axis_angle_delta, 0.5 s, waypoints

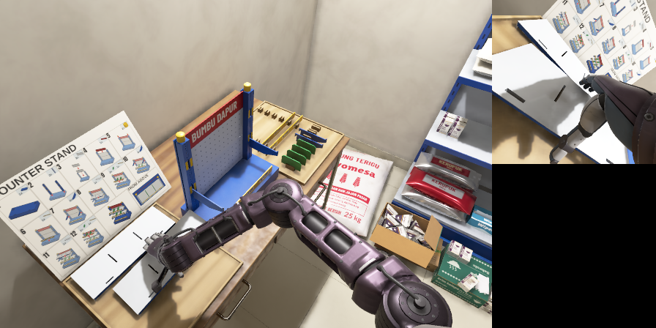R 613 -192 41, 0 -14 -99, 97 -24 3, 81, tips 12 -27 93, 17 105 94, 3 106 95, -11 106 91, -25 103 73. Base. Camera 234 111 873, 28 -64 -72, -91 -41 0

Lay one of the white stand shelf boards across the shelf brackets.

position: -0.4 0.0 -1.0; thumb: 0.0 0.0 0.0; index: 0.0 0.0 0.0; middle: 0.0 0.0 0.0; ring: 0.0 0.0 0.0; little: 0.0 0.0 0.0
